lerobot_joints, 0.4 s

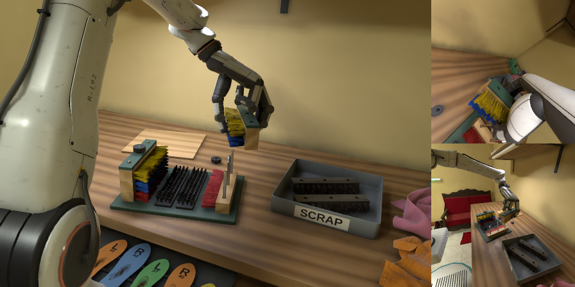R joints -10 25 83 -68 91 53, 669 -33 166, -21 -12 -97, 46 -89 1, 61, tips 22 25 177, 34 108 178, 9 108 178, -14 60 80, -31 59 73. Torso joints 461. Base. Camera -147 -295 461, 86 35 -38, 39 -92 4
{"j1.pos": -10.3, "j2.pos": 25.4, "j3.pos": 82.6, "j4.pos": -68.1, "j5.pos": 91.0, "j6.pos": 53.0, "grip.pos": 45, "thumb_x.pos": 21.8, "thumb_y.pos": 25.4, "thumb_z.pos": 176.5, "index_x.pos": 33.8, "index_y.pos": 107.6, "index_z.pos": 178.1, "middle_x.pos": 9.3, "middle_y.pos": 107.6, "middle_z.pos": 178.1, "ring_x.pos": -14.4, "ring_y.pos": 60.1, "ring_z.pos": 79.7, "little_x.pos": -31.1, "little_y.pos": 59.1, "little_z.pos": 72.5, "t1.pos": 460.9, "forward.pos": 0.0, "left.pos": 0.0, "turn_left.pos": 0.0}

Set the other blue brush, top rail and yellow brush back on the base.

{"j1.pos": -12.2, "j2.pos": 18.3, "j3.pos": 93.3, "j4.pos": -69.1, "j5.pos": 99.7, "j6.pos": 61.3, "grip.pos": 34, "thumb_x.pos": 23.4, "thumb_y.pos": 50.4, "thumb_z.pos": 171.5, "index_x.pos": 32.5, "index_y.pos": 94.1, "index_z.pos": 176.1, "middle_x.pos": 8.5, "middle_y.pos": 95.1, "middle_z.pos": 175.0, "ring_x.pos": -14.7, "ring_y.pos": 60.5, "ring_z.pos": 79.3, "little_x.pos": -30.6, "little_y.pos": 59.1, "little_z.pos": 72.5, "t1.pos": 461.0, "forward.pos": 0.0, "left.pos": 0.0, "turn_left.pos": 0.0}
